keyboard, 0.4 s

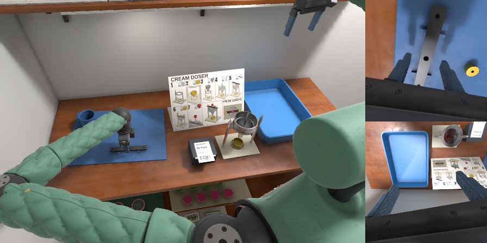R 454 405 830, 0 100 0, -91 0 -41, 110. L -237 956 674, 0 100 -1, -11 1 99, 56. Base. Camera 1004, 3 75 66, 100 -4 0

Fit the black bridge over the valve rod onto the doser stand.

R> d1 L> d1 w1
